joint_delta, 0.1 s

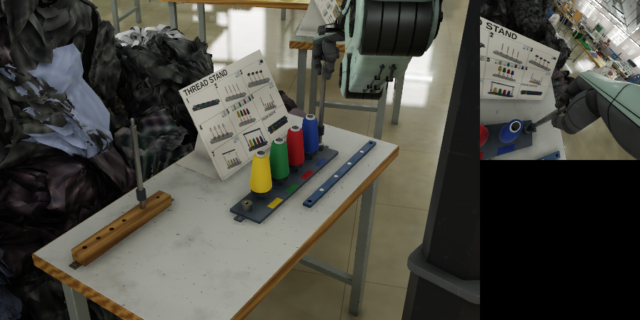R joints 53 50 57 17 -73 -27, 603 -577 1042, 1 -1 -100, 90 -44 1, 9, tips 18 36 148, 25 74 150, 8 54 84, -14 50 75. Torso joints 728. Camera -336 761 1695, 60 -62 -51, -72 -69 -1

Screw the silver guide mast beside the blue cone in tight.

R500500500500500500491t488507500i511493500m500500499r500500499
